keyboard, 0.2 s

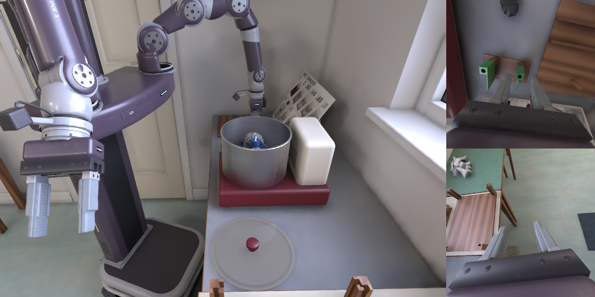R -234 278 243, 7 71 -70, -99 0 -10, 56. L 135 521 1049, 1 100 0, 0 0 100, 39. Base. Camera 628, -1 53 85, 100 2 0

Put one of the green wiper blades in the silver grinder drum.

L> f11 s1 j1
